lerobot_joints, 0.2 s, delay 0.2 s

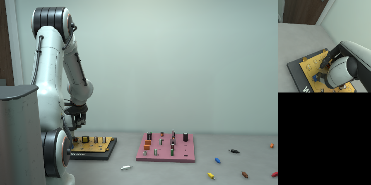R joints -7 27 106 47 22 -76, 684 155 65, 1 1 -100, 85 52 1, 3, tips 30 48 176, 30 86 178, 8 57 91, -14 53 83, -30 54 77. Torso joints 488. Base. Camera -658 -344 593, 96 14 -23, 13 -99 -3
{"j1.pos": -6.9, "j2.pos": 27.3, "j3.pos": 105.6, "j4.pos": 46.7, "j5.pos": 22.4, "j6.pos": -76.2, "grip.pos": 2, "thumb_x.pos": 29.5, "thumb_y.pos": 47.6, "thumb_z.pos": 176.3, "index_x.pos": 30.4, "index_y.pos": 86.4, "index_z.pos": 178.4, "middle_x.pos": 7.6, "middle_y.pos": 57.4, "middle_z.pos": 91.0, "ring_x.pos": -13.7, "ring_y.pos": 53.5, "ring_z.pos": 83.3, "little_x.pos": -30.2, "little_y.pos": 53.5, "little_z.pos": 77.3, "t1.pos": 488.1, "forward.pos": 0.0, "left.pos": 0.0, "turn_left.pos": 0.0}

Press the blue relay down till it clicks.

{"j1.pos": -7.1, "j2.pos": 28.8, "j3.pos": 106.5, "j4.pos": 53.3, "j5.pos": 20.6, "j6.pos": -82.1, "grip.pos": 9, "thumb_x.pos": 29.4, "thumb_y.pos": 37.5, "thumb_z.pos": 179.8, "index_x.pos": 30.4, "index_y.pos": 86.3, "index_z.pos": 178.4, "middle_x.pos": 7.6, "middle_y.pos": 57.5, "middle_z.pos": 91.0, "ring_x.pos": -14.2, "ring_y.pos": 53.6, "ring_z.pos": 83.5, "little_x.pos": -29.2, "little_y.pos": 53.2, "little_z.pos": 77.6, "t1.pos": 486.4, "forward.pos": 0.1, "left.pos": 0.0, "turn_left.pos": 0.0}
